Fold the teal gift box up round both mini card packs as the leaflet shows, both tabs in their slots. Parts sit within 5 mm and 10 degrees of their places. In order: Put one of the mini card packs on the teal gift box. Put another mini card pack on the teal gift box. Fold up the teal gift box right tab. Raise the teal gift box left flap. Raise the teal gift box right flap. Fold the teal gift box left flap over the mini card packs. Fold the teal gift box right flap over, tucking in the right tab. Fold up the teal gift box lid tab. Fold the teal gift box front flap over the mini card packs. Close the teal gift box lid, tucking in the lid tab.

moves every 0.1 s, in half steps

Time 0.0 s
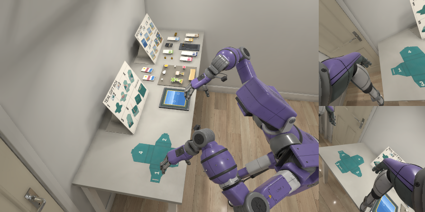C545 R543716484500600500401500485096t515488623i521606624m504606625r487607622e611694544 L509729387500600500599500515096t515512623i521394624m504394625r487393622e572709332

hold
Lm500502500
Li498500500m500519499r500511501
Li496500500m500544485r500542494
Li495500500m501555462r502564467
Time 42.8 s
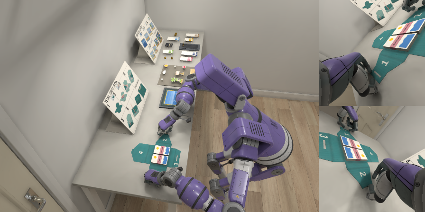C545 R496786477485599504413488453010t517529607i518565608m506543574r490540566e546751559 L478790397484599497581511442010t518471607i518435608m507457574r490460566e566750341

R505496531
R504498522
R501500508
hold
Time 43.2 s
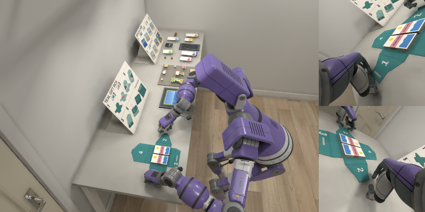C545 R496786481485599504413488453010t518529607i518565608m506543574r490540566e550749562 L478790397484599498581511442009t518471607i518435608m507457574r490460566e566750341

Lt501500500
R501502498 Lt500500499
R499506492
R498510486500502500500
R498512486
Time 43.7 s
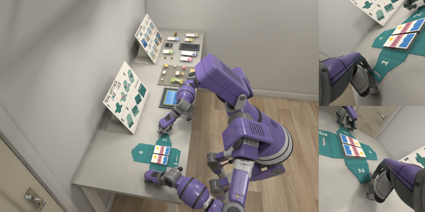C545 R496787479485599504412488453010t518529607i518565608m506543574r490540566e549750561 L478790397484599497581511442009t518471606i518435608m507457574r490460566e566750341

R499512492 Lt500500501
R499508492
R497502490
R498500489
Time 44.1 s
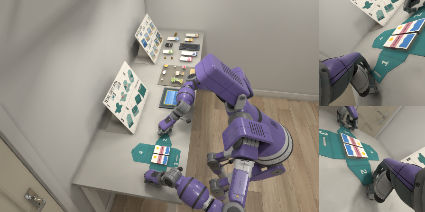C545 R496789477485599504412489453010t518529607i518565608m506543574r490540566e547751559 L478790397484599498581511442009t518471606i518435608m507457574r490460566e566750341

R496500488
R496500488t500500499
R496500488
R499502492
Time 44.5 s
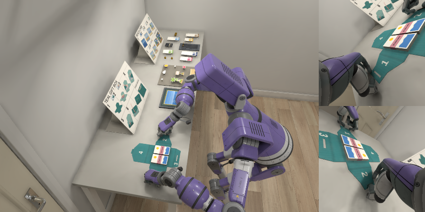C545 R495789475485599504412488453010t517529606i518565608m506543574r490540566e546752557 L478790397484599497581511442009t517471606i518435608m507457574r490460566e566750341

R499504494
R500500497
R500494500
R500486503t500501501
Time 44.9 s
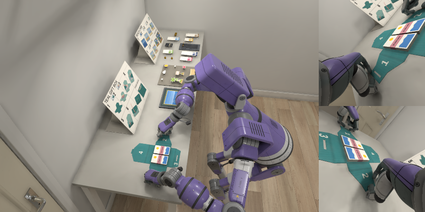C545 R495789474485599504412488453010t517529606i518565608m506543574r490540566e545753556 L478790397484599497581511442009t518471606i518435608m507457574r490460566e566750341

R501484508t500500501
R503488519
R505494528
R505500521
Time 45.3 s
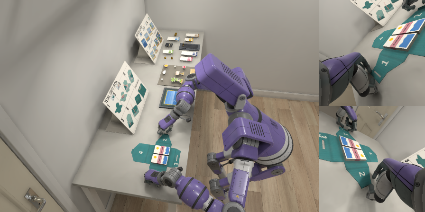C545 R496786478485599504412488453010t517529607i518565608m506543574r490540566e547750559 L478790397484599498581511442009t518471606i518435608m507457574r490460566e566750341

hold
R500500500
hold
hold
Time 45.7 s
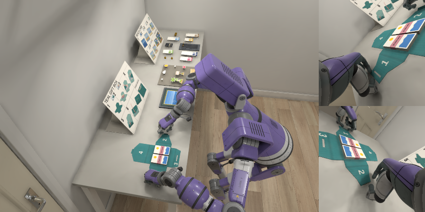C545 R496786479485599504412488453010t517529607i518565608m506543574r490540566e548750560 L478790397484599497581511442009t518471606i518435608m507457574r490460566e566750341

R500502500 L498500499501502498500
R500504497 Lt500501501
R500510497498500499500 L498502499
R500516497 L498502499502502501500
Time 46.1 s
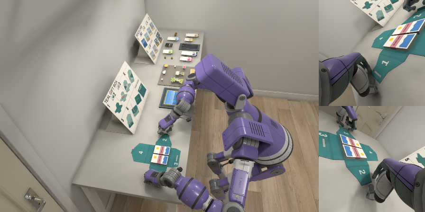C545 R496787478485599504412488453010t517529607i518565608m506543574r490540566e548751560 L478790397485599498581511442010t518471607i518435608m507457574r490460566e565750341

R500518497
R499514494e497502498 Lt499500500
R497508490 L500502503
R496502488 L501502506
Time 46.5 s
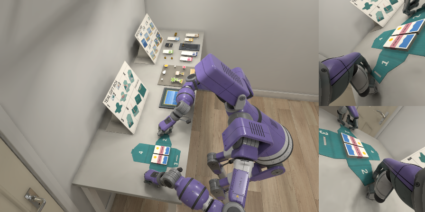C545 R496790477485599503412488453010t517529607i518565608m506543574r490540566e548752559 L478790397485599499580512441010t517471606i518435608m507457574r490460566e566750341

R496500488 L500500507
R499498492 L500498507t501500500
R499490494t502501499 L501490506
R499484494 L501482506
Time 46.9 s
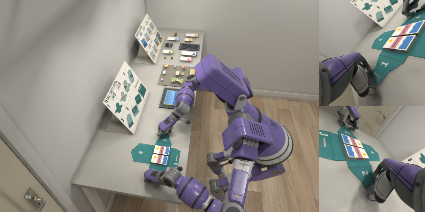C545 R495789476485599504412489453011t516528607i518565608m506543574r490540566e546752558 L478789398485599499580511441010t515471607i518435608m507457574r490460566e565750341

R500480493 L501476506t504500499
R500478493t503502498 L501474508t504499499
R499478492 L503474510
R498476489t504502498 L504472512t505499499
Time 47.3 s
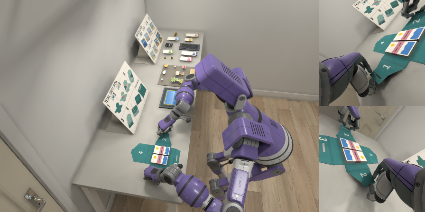C545 R495784475485599504412488453011t516528606i518565608m506543574r490540566e545751557 L478784398485599499580512441010t515471606i518435608m507457574r490460566e564749341

R498476486 L503472517
R499476484t504502499 L503472519t505499500
R497478483 L504474522
R497480481 L506476523t505500500
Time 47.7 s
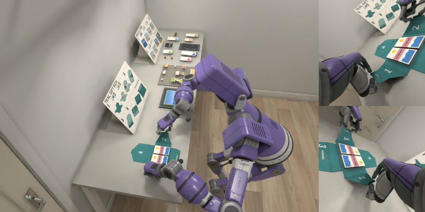C545 R495779472485599503412488453009t518530605i518565608m506543574r490540566e542749555 L479777402485599499580512441009t517471606i518435608m507457574r490460566e562749341

R496482478t503501501 L507478529
R494482477t502500501 L507482532t504500501
R495484472t502500502 L508484535
R495488472 L509486536t502501502
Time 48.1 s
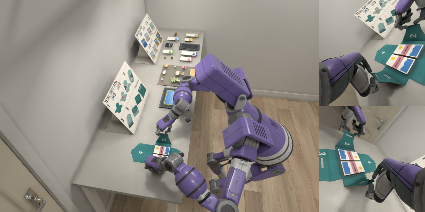C545 R494775467485599503412488453008t519531605i518565608m506543574r490540566e537748550 L480772408485599499580512441008t520469605i518435608m507457574r490460566e558750344

R496490475t501499502e480492476 L509490533t501502503
R497492481t500498502 L504494525
R499490492500502500500 L504492512500498497500t500503503
R500486503500504497500t499498501 L503488500498498496500
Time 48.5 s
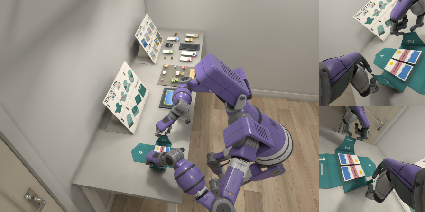C545 R493773464486599503412489454010t519529607i518565608m506543574r490540566e534747546 L481770412486599499581510442010t520471607i518435608m507457574r490460566e554751346

R501484506499508494500 L500488490499496494500t499502502
R502486501499510492500t499500499 L498490482502494494500t498500499
R500490493494514491500t499500499 L495498472503490492500
R499494484490518490500 L494506467504486491500
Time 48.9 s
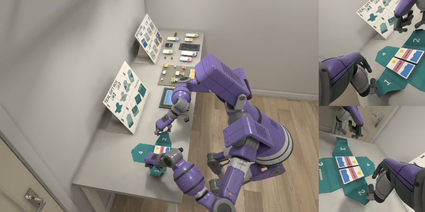C545 R494771463492600501408493462010t518529607i518565608m506543574r490540566e532746544 L481769407491600499584507447010t518472607i518435608m507457574r490460566e554749345

R499496477489522492500 L494514464506486492500t499499499
R500498473487522494500 L495518462506486495500
R498500479491516496500 L498514472505488496500
R498500489494508498500 L499508484
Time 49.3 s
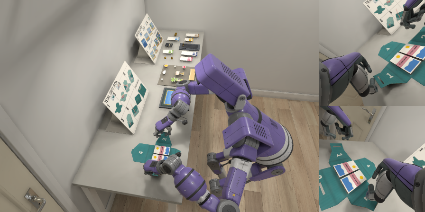C545 R493770458496600494403495476010t518529606i518565608m506543574r490540566e530748539 L481772401495600502589505455009t517471606i518435608m507457574r490460566e558748343

L499502494501498498500
L498500499
hold
hold
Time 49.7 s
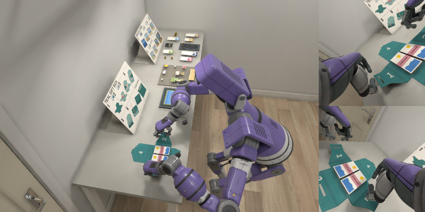C545 R493770458496600494403495476010t518529606i518565608m506543574r490540566e530748538 L480772400496600503589505455009t517471606i518435608m507457574r490460566e559748343

R498514486492514494500 L500524483501492498500
R495528472484526491500 L500546466504484498500
R494534467484530491500 L498552464506480495500
R495536469486528492500e500526468 L498544474507480493500
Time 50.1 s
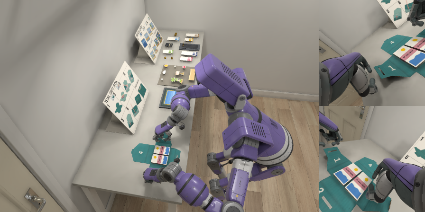C545 R493776452500599484400499494010t518529606i518565608m506543574r490540566e530753533 L480781395498600506594503466009t517471606i518435608m507457574r490460566e563748341

R494536474486522495500 L499530487509482494500
R496536478488516499500 L501518498509484494500
R497536483490512500500 L503508519512486494500
R498534486493508500500 L508502537517488493500
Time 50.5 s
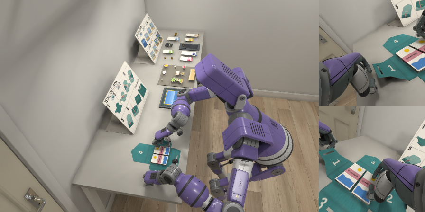C545 R492783448499597477400500505010t518529606i518565608m506543574r490540566e531759529 L481784396502599512597502476009t517471606i518435608m507457574r490460566e564750341

R499528492497506500500 L510498546520492492500
R501524496 L511496544522496493500
R500518500 L508492537525498496500
R500514500 L507492532526500494500
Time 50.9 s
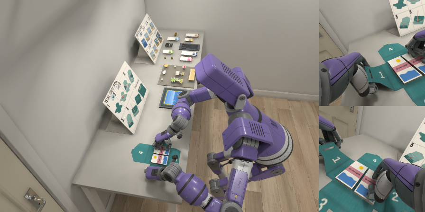C545 R492787447498597475400500507010t518529606i518565608m506543574r490540566e533762528 L483783406506595531598501480009t517471606i518435608m507457574r490460566e564754343

R500510500 L505502528525500496500
L505516528521500495500
Rt499500501 L504524525512500496500
L502528521
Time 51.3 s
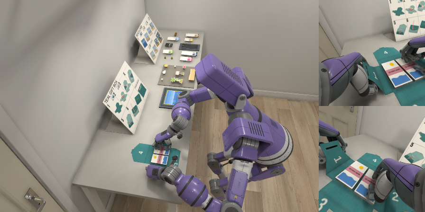C545 R492788447498597475400500507010t518529606i518565607m506543574r490540566e533762528 L484785412508590542598500480009t517471606i518435608m507457574r490460566e565757345

L503530517497500500500
L504528515492500501500
R499510502 L503518517482500505500
L501508516474500506500
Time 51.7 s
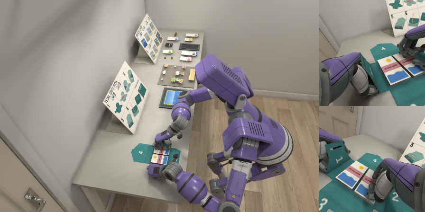C545 R491788447498597475400500507010t518529606i518565607m506543574r490540566e533762528 L485791415506594534598501480009t517471606i518435608m507457574r490460566e564760347

Rt499499502 L500500510474500506500
L501498508483500503500
Ri500501501 L501494508492500501500
Rt499499502 L501492506t502500501
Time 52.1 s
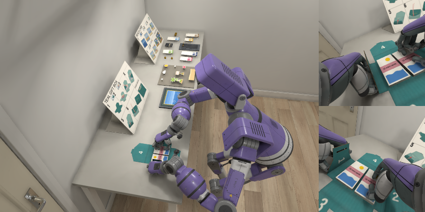C545 R491787447498597475400500507010t517529606i518565608m506543574r490540566e533762528 L485790416504597523598501480009t516471606i518435608m507457574r490460566e561761349

L501490506
L500490507t502501501
Rt499499502 L501490508t502501501i499500500
L501490508
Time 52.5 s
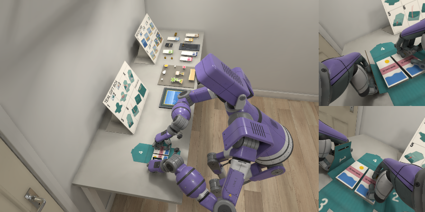C545 R491787447498597475400500507010t517529606i518565608m506543574r490540566e533762528 L485787416504597523598501480009t517471606i518435608m507457574r490460566e559761349

Ri499501501 L501494508
L501496508t502501500
Rt499499503
Li500499500
